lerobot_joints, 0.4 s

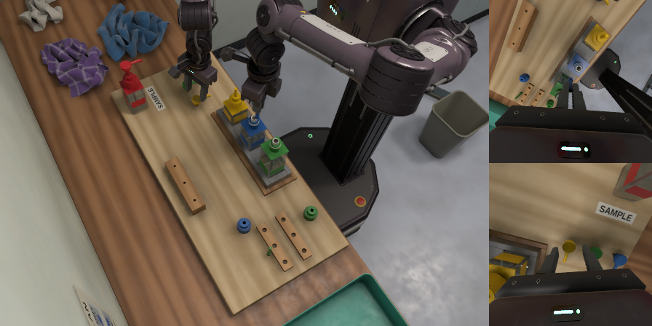R joints 100 45 -125 109 -58 -8 130, 452 -206 95, 12 0 -99, 37 -93 4, 47. L joints 120 19 -109 115 -71 22 126, 388 30 269, 1 0 -100, -86 -52 -1, 6. Torso joints 789. Base. Camera 770 558 1168, -26 -40 -88, -86 50 3
{"right_j1.pos": 99.6, "right_j2.pos": 44.6, "right_j3.pos": -124.7, "right_j4.pos": 109.3, "right_j5.pos": -58.2, "right_j6.pos": -8.4, "right_j7.pos": 129.9, "right_grip.pos": 43, "left_j1.pos": 120.2, "left_j2.pos": 19.2, "left_j3.pos": -108.7, "left_j4.pos": 115.4, "left_j5.pos": -70.6, "left_j6.pos": 21.6, "left_j7.pos": 126.4, "left_grip.pos": 6, "t1.pos": 789.2, "forward.pos": 0.0, "left.pos": 0.0, "turn_left.pos": 0.0}

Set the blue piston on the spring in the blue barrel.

{"right_j1.pos": 99.8, "right_j2.pos": 44.6, "right_j3.pos": -124.6, "right_j4.pos": 109.5, "right_j5.pos": -58.4, "right_j6.pos": -8.4, "right_j7.pos": 130.1, "right_grip.pos": 43, "left_j1.pos": 116.9, "left_j2.pos": 13.8, "left_j3.pos": -108.6, "left_j4.pos": 113.0, "left_j5.pos": -68.8, "left_j6.pos": 19.2, "left_j7.pos": 129.2, "left_grip.pos": 0, "t1.pos": 788.0, "forward.pos": 0.0, "left.pos": 0.1, "turn_left.pos": 0.0}
